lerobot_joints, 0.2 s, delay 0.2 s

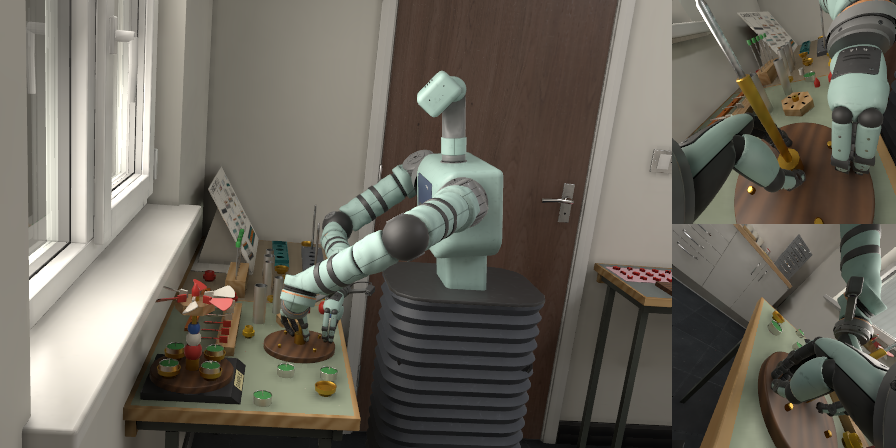R joints 62 9 -80 92 36 -49 52, 342 215 26, 9 25 -96, 33 91 26, 0, tips 13 36 103, 20 48 105, 5 48 105. L joints 66 75 -91 100 149 -38 -38, 414 226 35, -34 -25 -91, -58 81 0, 33, tips 12 -16 104, 20 -62 105, 5 -62 105. Torso joints 240. Base. Camera 491 1793 689, -9 -97 -23, -99 7 9
{"right_j1.pos": 62.1, "right_j2.pos": 8.6, "right_j3.pos": -79.9, "right_j4.pos": 92.3, "right_j5.pos": 36.3, "right_j6.pos": -48.8, "right_j7.pos": 51.7, "right_grip.pos": 0, "right_thumb_x.pos": 13.2, "right_thumb_y.pos": 35.6, "right_thumb_z.pos": 102.5, "right_index_x.pos": 19.6, "right_index_y.pos": 47.5, "right_index_z.pos": 105.5, "right_middle_x.pos": 5.4, "right_middle_y.pos": 47.7, "right_middle_z.pos": 105.5, "left_j1.pos": 66.1, "left_j2.pos": 74.8, "left_j3.pos": -90.7, "left_j4.pos": 99.5, "left_j5.pos": 148.9, "left_j6.pos": -38.2, "left_j7.pos": -38.1, "left_grip.pos": 41, "left_thumb_x.pos": 12.5, "left_thumb_y.pos": -16.2, "left_thumb_z.pos": 104.1, "left_index_x.pos": 19.9, "left_index_y.pos": -62.0, "left_index_z.pos": 105.4, "left_middle_x.pos": 5.3, "left_middle_y.pos": -61.9, "left_middle_z.pos": 105.3, "t1.pos": 239.7, "forward.pos": 0.0, "left.pos": 0.0, "turn_left.pos": 0.0}

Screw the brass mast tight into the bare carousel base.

{"right_j1.pos": 61.5, "right_j2.pos": 8.2, "right_j3.pos": -80.3, "right_j4.pos": 91.1, "right_j5.pos": 35.6, "right_j6.pos": -47.9, "right_j7.pos": 51.3, "right_grip.pos": 26, "right_thumb_x.pos": 14.2, "right_thumb_y.pos": 13.6, "right_thumb_z.pos": 107.6, "right_index_x.pos": 20.1, "right_index_y.pos": 47.4, "right_index_z.pos": 105.3, "right_middle_x.pos": 5.4, "right_middle_y.pos": 47.9, "right_middle_z.pos": 105.4, "left_j1.pos": 66.1, "left_j2.pos": 74.9, "left_j3.pos": -90.6, "left_j4.pos": 99.4, "left_j5.pos": 149.1, "left_j6.pos": -38.4, "left_j7.pos": -38.2, "left_grip.pos": 34, "left_thumb_x.pos": 12.7, "left_thumb_y.pos": -16.0, "left_thumb_z.pos": 104.6, "left_index_x.pos": 19.9, "left_index_y.pos": -53.8, "left_index_z.pos": 105.4, "left_middle_x.pos": 5.7, "left_middle_y.pos": -55.4, "left_middle_z.pos": 105.0, "t1.pos": 239.2, "forward.pos": 0.1, "left.pos": 0.1, "turn_left.pos": 0.0}
